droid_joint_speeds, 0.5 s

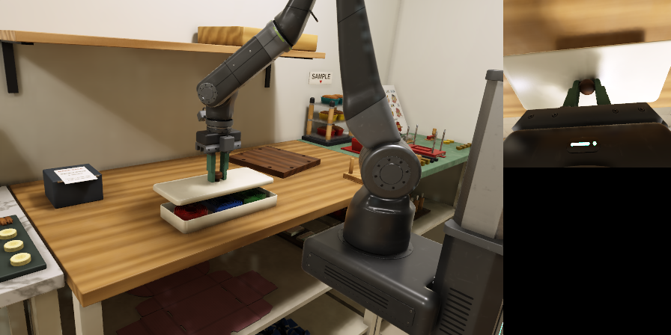R joints -35 29 102 0 48 36, 427 182 952, 0 0 -100, -1 -100 0, 27. Torso joints 471. Base. Camera -310 741 1270, 70 -65 -30, -66 -75 6

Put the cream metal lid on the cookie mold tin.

[0.00, 0.03, 0.02, 0.00, -0.05, 0.00, 0.81, 0.000, 0.000, 0.000, 0.000]
